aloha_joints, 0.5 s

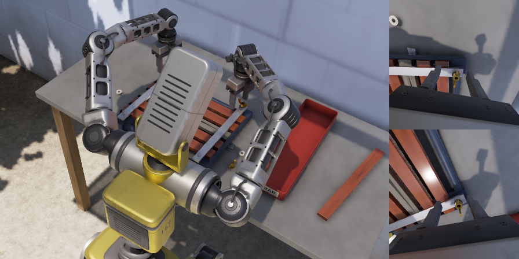R joints 118 3 -115 60 -54 86 -26, 516 -6 906, 0 1 -100, 97 -25 0, 60. L joints -53 143 45 68 125 -85 -86, 533 314 907, 0 0 -100, 97 -25 0, 60. Torso joints 238. Base. Camera -589 -440 1992, 60 33 -73, 52 -85 4
[-0.917, 2.504, 0.794, 1.187, 2.176, -1.480, -1.504, 0.55, 2.054, 0.044, -2.001, 1.042, -0.949, 1.497, -0.453, 0.55, 0.238, 0.000, 0.000, 0.000]

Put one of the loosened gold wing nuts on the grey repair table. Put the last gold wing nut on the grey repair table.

[-0.938, 2.533, 0.802, 1.185, 2.182, -1.460, -1.480, 0.55, 2.046, 0.081, -2.009, 1.068, -0.964, 1.485, -0.467, 0.55, 0.238, 0.000, 0.000, 0.000]
